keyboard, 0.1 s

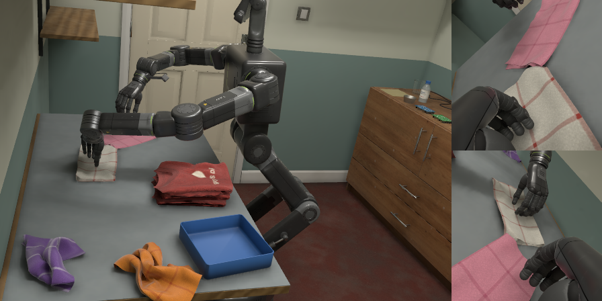R -301 696 1843, -6 98 -16, -37 -17 -91, 38, tips 15 20 124, 21 73 125, 4 73 126, -12 73 122, -27 75 109. L -361 765 1540, -2 100 9, 21 9 -97, 37, tips 15 -22 124, 21 -73 126, 4 -74 126, -12 -74 122, -28 -76 110. Base. Camera 784, 5 40 92, 99 -13 0

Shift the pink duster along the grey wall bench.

L> a1 f1 w1 k1
